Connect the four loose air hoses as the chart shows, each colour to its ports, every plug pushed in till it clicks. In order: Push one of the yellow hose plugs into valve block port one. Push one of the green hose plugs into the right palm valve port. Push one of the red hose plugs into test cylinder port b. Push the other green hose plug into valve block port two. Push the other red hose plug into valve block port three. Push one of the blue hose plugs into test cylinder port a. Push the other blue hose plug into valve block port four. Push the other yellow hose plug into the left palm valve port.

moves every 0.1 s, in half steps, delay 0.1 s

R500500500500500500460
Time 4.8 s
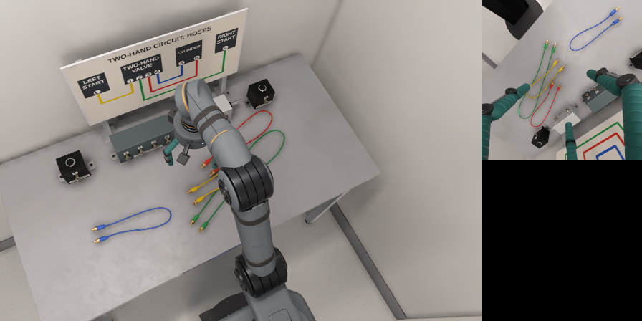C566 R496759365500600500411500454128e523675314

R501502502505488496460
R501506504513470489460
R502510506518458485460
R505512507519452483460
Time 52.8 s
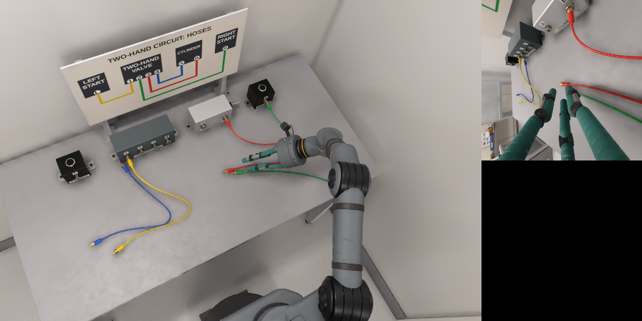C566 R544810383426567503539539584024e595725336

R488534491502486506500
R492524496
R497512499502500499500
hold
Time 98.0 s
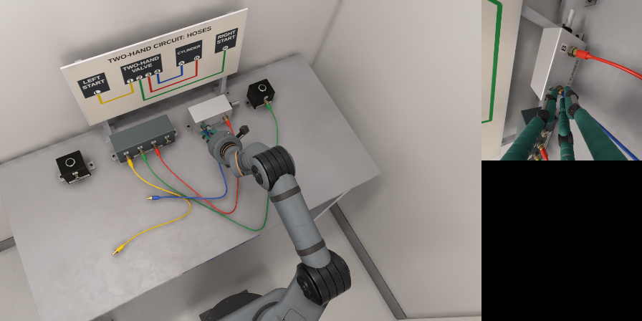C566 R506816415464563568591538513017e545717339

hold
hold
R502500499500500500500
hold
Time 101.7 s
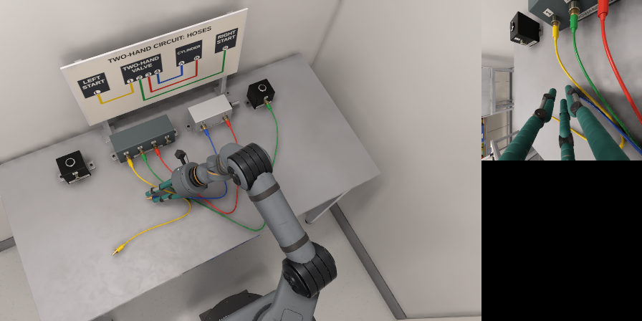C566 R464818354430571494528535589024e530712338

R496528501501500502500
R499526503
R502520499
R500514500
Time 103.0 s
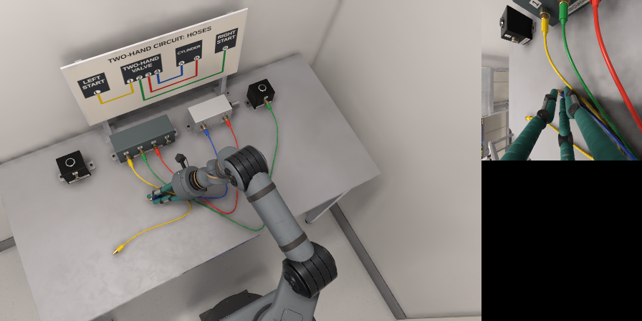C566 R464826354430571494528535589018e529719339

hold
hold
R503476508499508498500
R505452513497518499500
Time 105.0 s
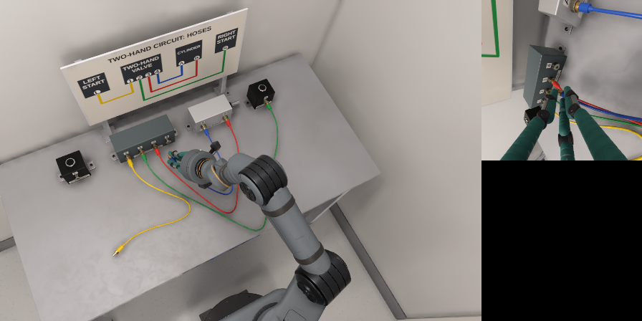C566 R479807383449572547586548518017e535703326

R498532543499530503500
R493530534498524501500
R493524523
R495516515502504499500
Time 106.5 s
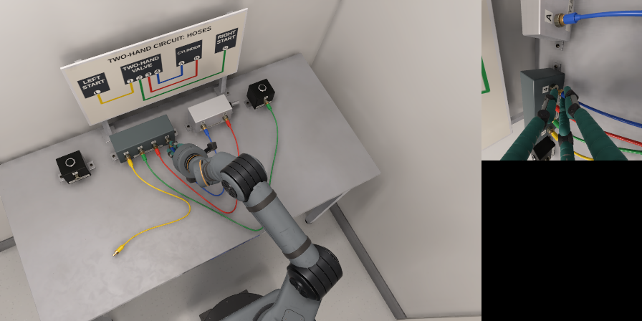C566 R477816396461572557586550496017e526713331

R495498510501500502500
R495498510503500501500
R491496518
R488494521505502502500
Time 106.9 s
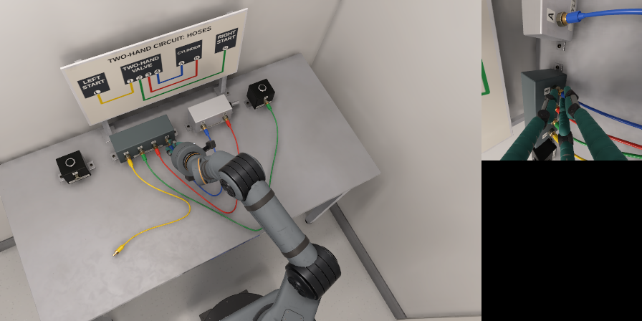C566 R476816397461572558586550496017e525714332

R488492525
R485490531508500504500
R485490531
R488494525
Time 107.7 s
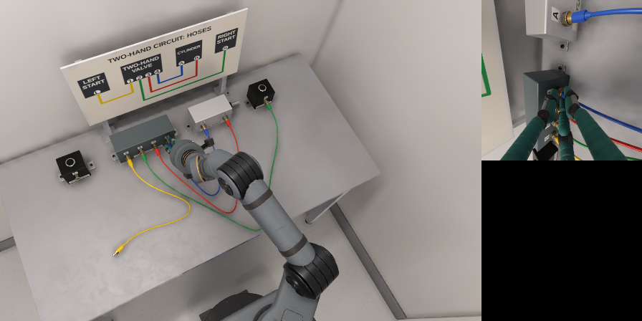C566 R475816399461572558587550496017e524714333

hold
R506502492
hold
hold
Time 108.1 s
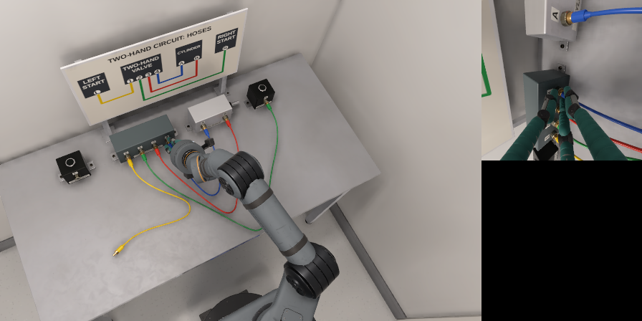C566 R475816399461571558586551496017e525714333

R506502492497500499511
hold
hold
R502498499
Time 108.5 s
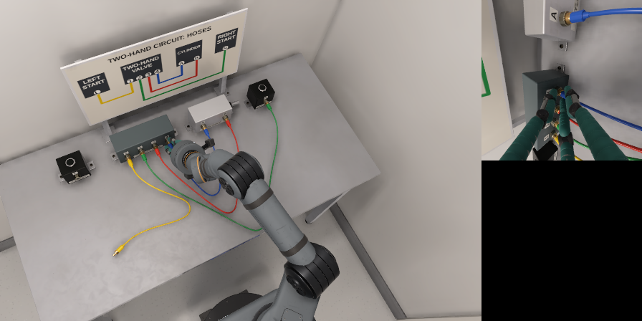C566 R475816399461571558586551496020e525714332

hold
hold
hold
hold
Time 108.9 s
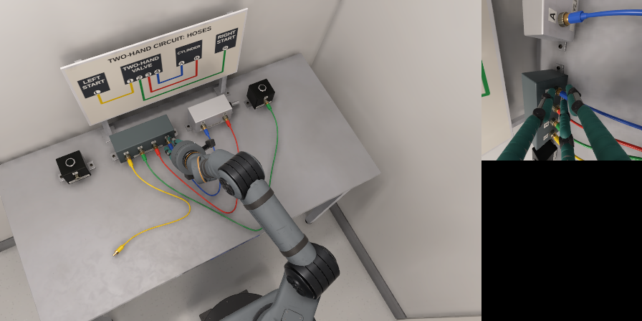C566 R475816398461572557586550496028e525714332

R501498497
R503480484502496499500
R504462469502490499500
R501454453502480499500e536460468
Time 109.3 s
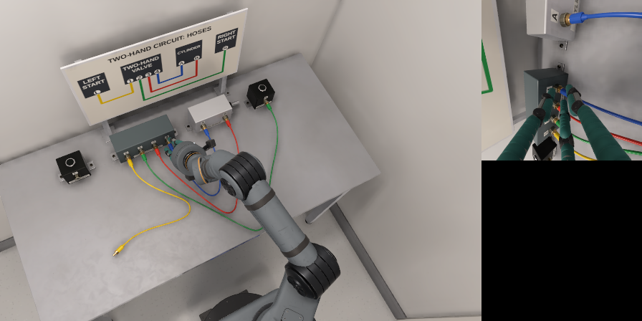C566 R476813396460571557587550498028e526712331

R495458444502470499500
R488466443504464499500
R483476440504462499500
R480484441502462499500
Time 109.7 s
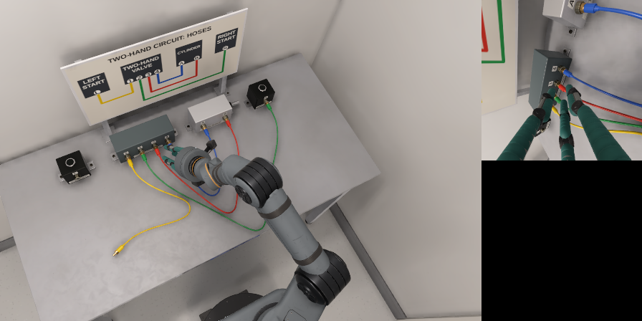C566 R474805384449570549585549519028e533704325

R480490443503462501500
R482494447503462501500
R482496447503462501500
R478498448503462501500
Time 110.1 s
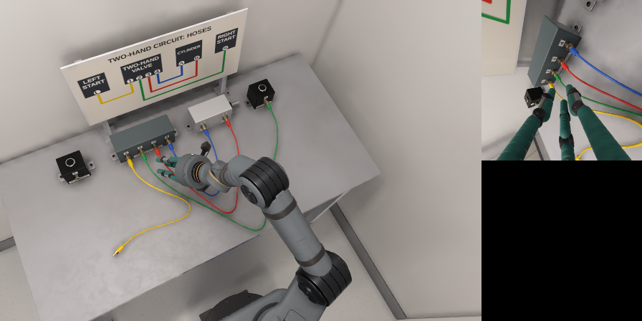C566 R471802374439569537578547540028e536700324

R478500450503462501500
R478502450503462501500
R479502452503464503500
R479502452503464503500
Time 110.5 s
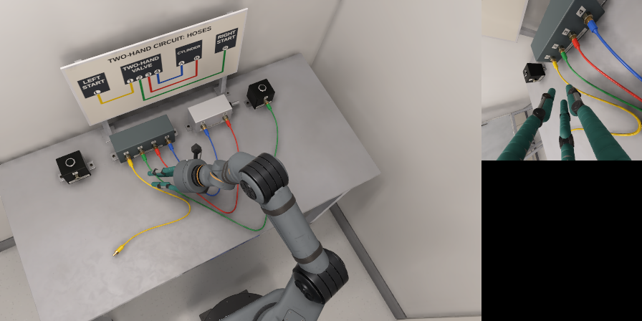C566 R466802361429568519561546564028e536700326

R479502452503462503500
R480502454503462503500
R482502453503464503500
R482502453503464503500
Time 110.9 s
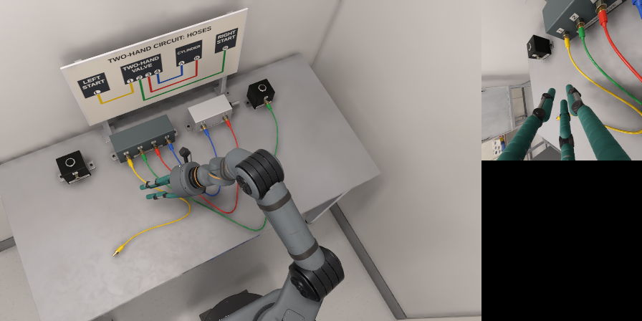C566 R461802352425566502542545579028e534702329

R480502454503464503500
R480504454501464504500
R480504454501466504500
R479506452501464504500
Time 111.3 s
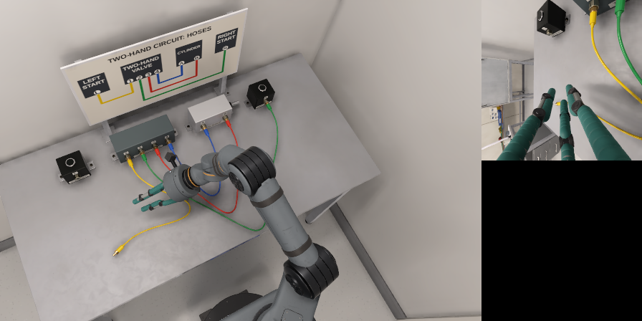C566 R456803341426565481515543589028e530704332

R479508452501464504500
R479514452502464506500
R477516453502464506500
R477520451501464504500
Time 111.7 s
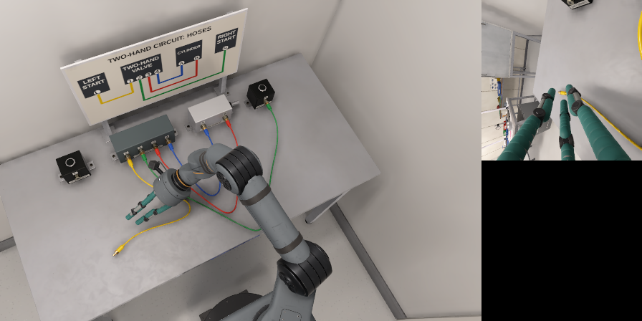C566 R452805332431563464492542590028e523709334

R477526451501466504500
R477534453502466506500
R479540457500468506500
R480542467499476504500
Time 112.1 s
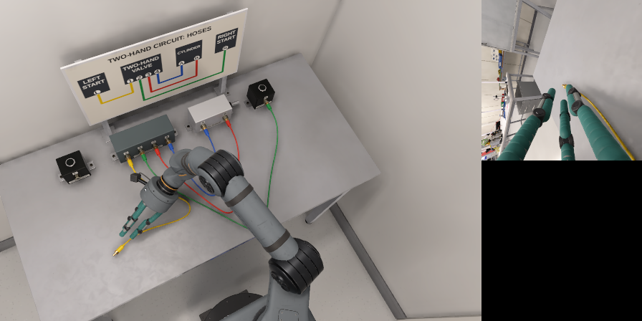C566 R446812320443561446463540584028e513718335

R486538477501484502500
R491528486500490500500
R495520491
R497512497
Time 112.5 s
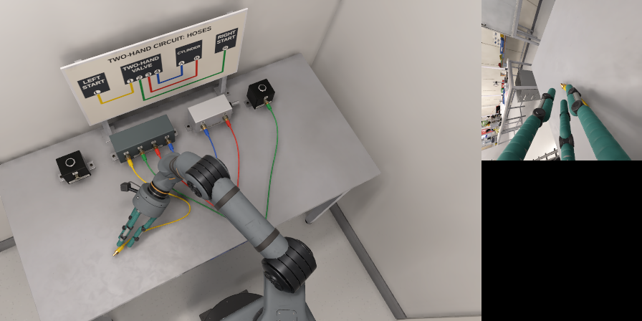C566 R443820315449560439453540579028e506728336

hold
hold
hold
R493506492
R486512484
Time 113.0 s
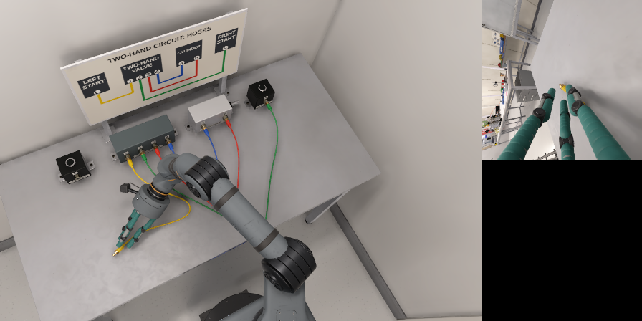C566 R443821315449560439453540579028e505729335

R483516481
R486518484
R490514489
R493510492
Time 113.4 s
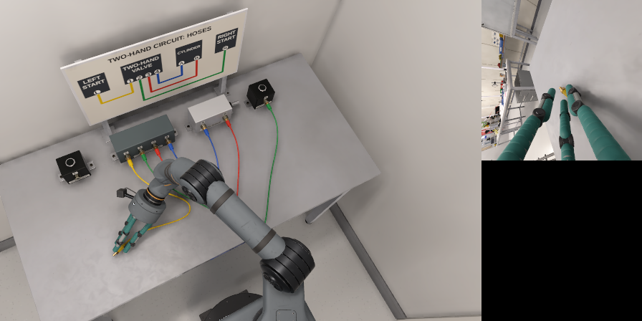C566 R440824311449560439453540579028e502731334

hold
R499502498
R500502500
hold
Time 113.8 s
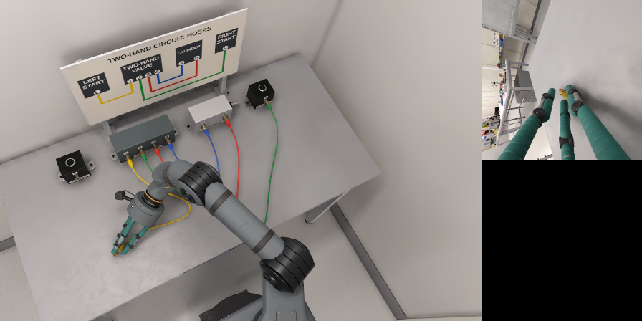C566 R439825310449560439453540579028e502732333

R500502500500500500472
hold
R500504500
R500502500
hold
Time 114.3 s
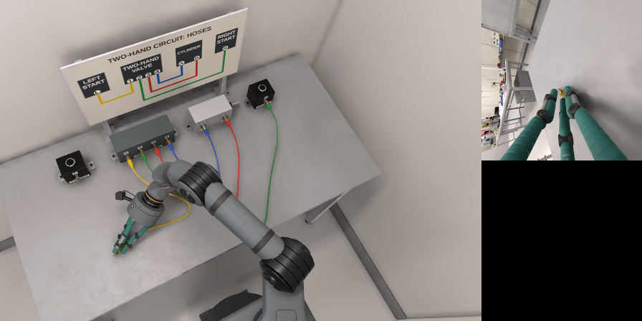C566 R439826310449560439453540579018e502733333

hold
R497478503499510498500
R493456509499518496500
R490448514497526497500
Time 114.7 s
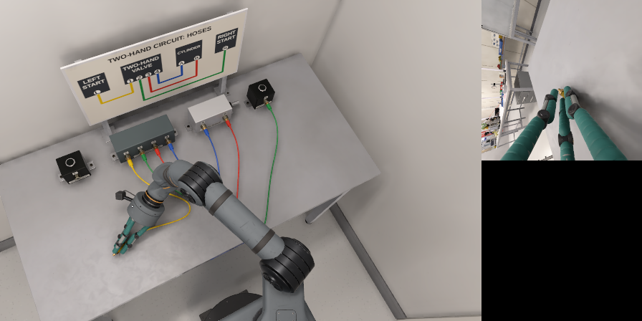C566 R439825310448560440454540579017e502731333

R487450517494532496500
R485456518494534494500
R484462520494534494500
R483468523494536496500
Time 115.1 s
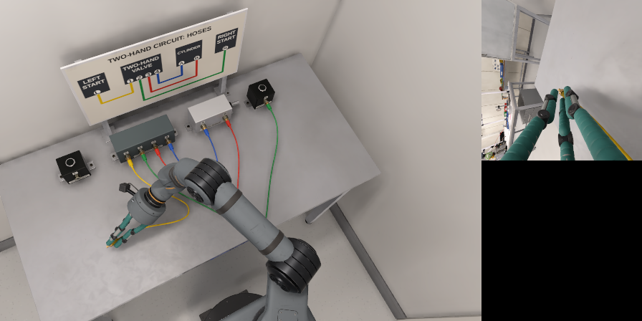C566 R436813314437561452477544587017e506718329

R481470526495536498500
R480476526493534498500
R478480527492534496500
R478484527492536496500
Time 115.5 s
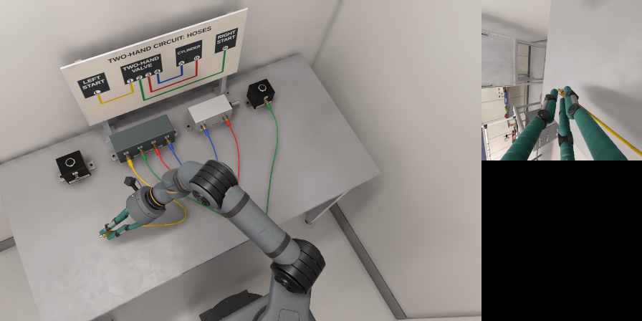C566 R432806320427561468502549587017e509711325

R478486529493536498500
R478490529493536498500
R476492529493536498500e502496474
R476496529494536500500
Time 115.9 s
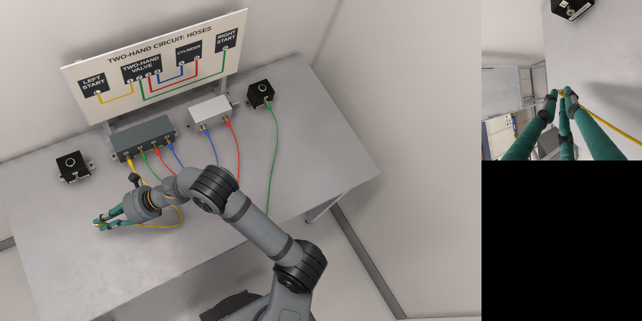C566 R427803326422561485527554580017e509708321

R479496531494536500500
R479500531494536500500
R477500531494536500500
R477502531494536502500
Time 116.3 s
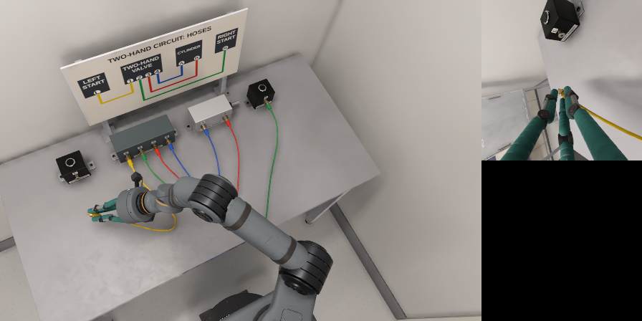C566 R422802333420560503547558566017e508708315

R477502531494536502500
R477504531494538502500
R477506531494538502500
R477510531495536504500
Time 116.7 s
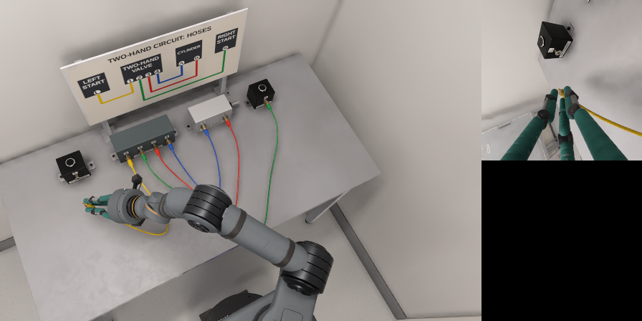C566 R417803339423560521562563548017e505711310

R478512533497536503500
R478516533497538503500
R476520536496538506500
R477524538496538506500
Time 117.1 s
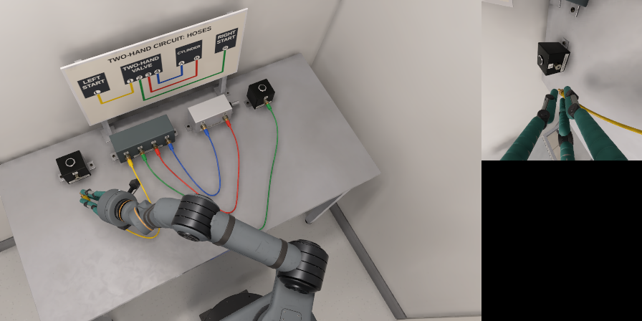C566 R413806346430560538570566526017e498715306

R479528537498536505500
R481530532499530504500
R485532529499526504500
R488526521
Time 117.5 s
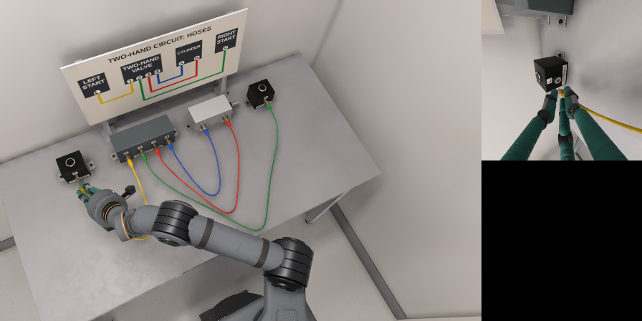C566 R408812354439558553571570505017e487722305

R492516513
R496506508
R499502503500500500500
hold
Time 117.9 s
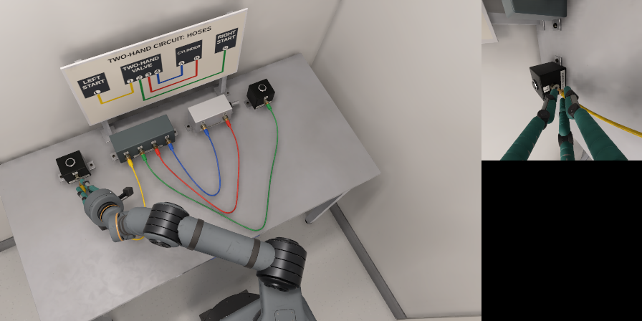C566 R406816357442558557571571501017e483727305

hold
hold
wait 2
R496498506500502500500
R491498510502504499500
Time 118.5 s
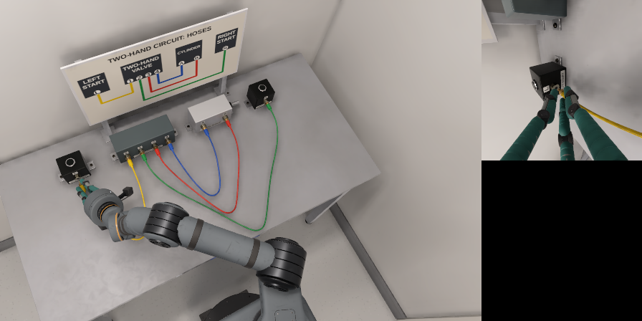C566 R406816357442558557571570501017e483727305

R493500509
R494500508
R496500512
R496498512
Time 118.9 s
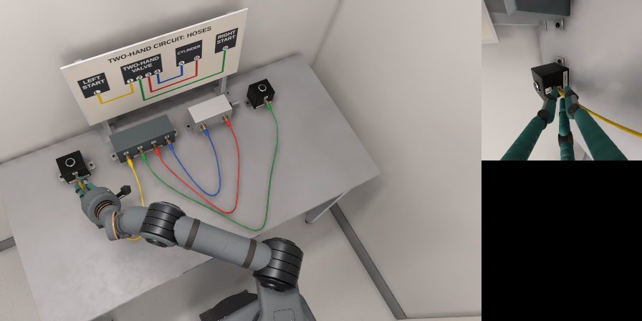C566 R405816359443558559571570500017e481727305

R494498519501502502500
R492496526
R493496530503502503500
R492494537506504504500
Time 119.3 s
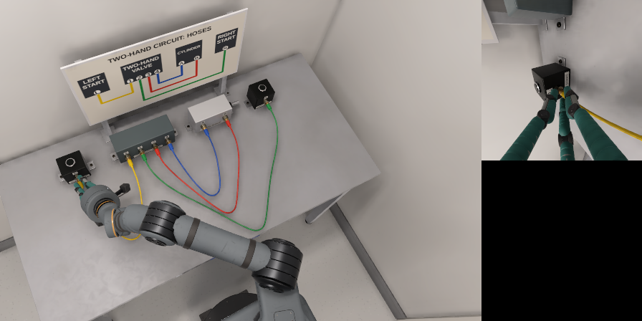C566 R404816360443558558571570499017e481727307

R492494539
R493494530
R496496520503502503500
R499498509503502501500
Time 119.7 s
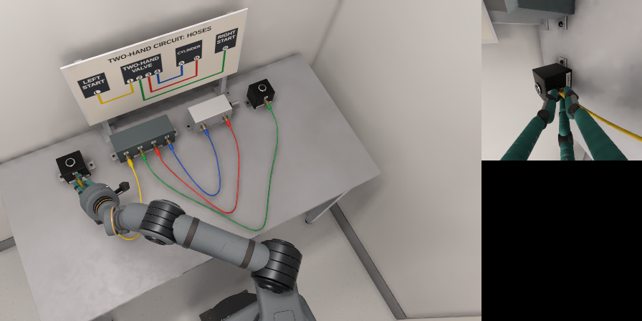C566 R403816362443558558571570500017e480728307

R502500499500500500500
R504500492
R504500492
hold
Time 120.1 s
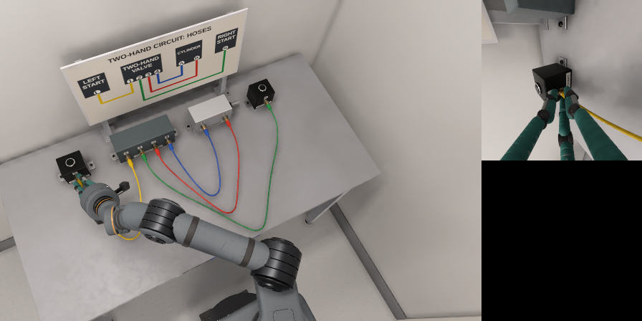C566 R403816362443558558571570500017e481727307

hold
R504500492499500498511
hold
hold
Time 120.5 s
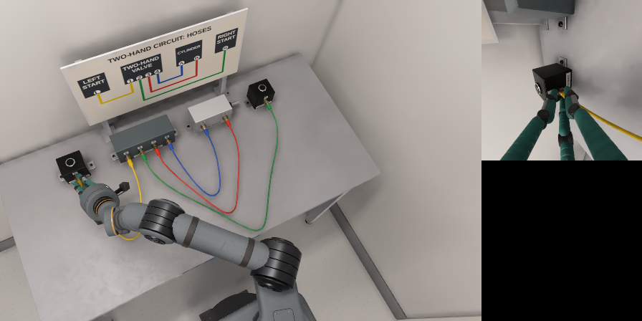C566 R403816362443558558571570500017e480727307

hold
hold
hold
hold
